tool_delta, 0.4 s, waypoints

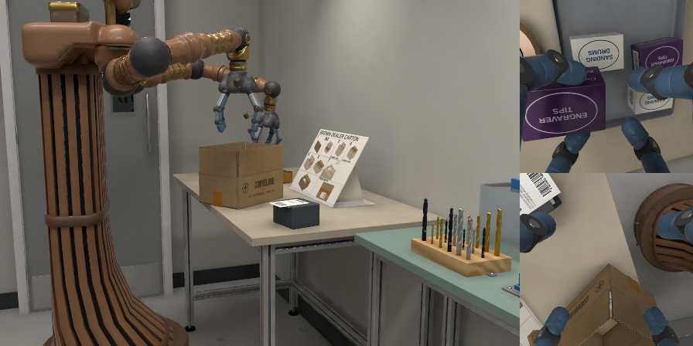R -72 138 1854, 0 100 0, -71 0 70, 132, tips 0 -76 179, 75 0 179, 0 76 179, -75 0 179. L 15 299 2707, -16 97 21, -86 -24 45, 66, tips 0 41 175, 44 5 177, -6 -45 177, -37 0 175. Base. Camera 467, 0 16 99, 100 0 0

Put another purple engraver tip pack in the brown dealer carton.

R500500500500500500501t500500500i500500500m500500500r499500500 L586486443512502555485t500500500i491494497m506509497r501500499 B500500500
